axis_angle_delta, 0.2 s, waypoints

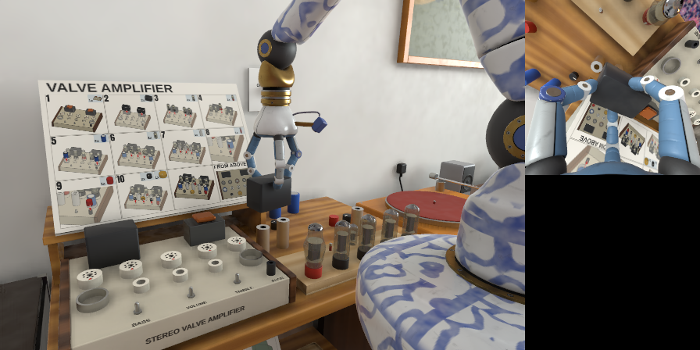R 485 102 974, 1 -1 -100, -14 99 -1, 52, tips 0 -32 145, 31 17 146, -30 17 146. Base. Camera -84 456 1151, 84 -48 -25, -49 -87 1

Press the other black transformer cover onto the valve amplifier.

position: 2.6 12.3 1.8; rotation: 0.09 0.09 -0.99 4.0; gripper: 3.7; thumb: 0.0 2.9 -1.3; index: -4.1 -2.0 -2.5; middle: 4.1 -2.0 -2.4
base: 0.0 0.0 0.0
